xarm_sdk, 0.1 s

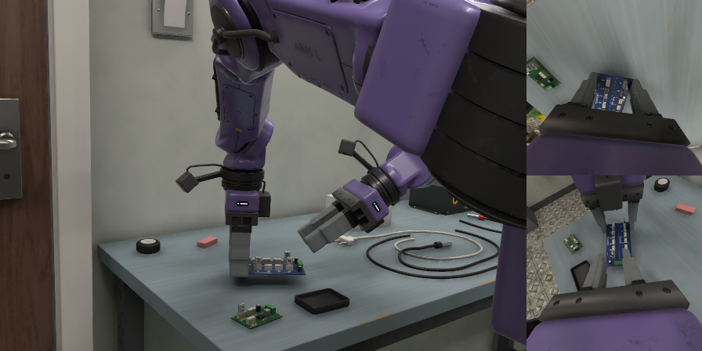R 550 -34 877, 34 73 -59, 91 -42 0, 31. L 612 64 834, 1 0 -100, 86 -51 0, 59. Camera -65 513 1125, 80 -58 -18, -58 -81 5
right.set_servo_cartesian([550.5, -33.8, 876.5, 179.6, -53.6, 65.3])
right.set_gripper_position(278)
left.set_servo_cartesian([612.4, 64.2, 833.8, 179.8, -0.3, 59.5])
left.set_gripper_position(533)

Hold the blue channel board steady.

right.set_servo_cartesian([554.3, -24.7, 866.2, 179.6, -54.6, 65.3])
left.set_servo_cartesian([610.3, 66.4, 817.6, 179.8, -0.3, 64.5])
left.set_gripper_position(445)
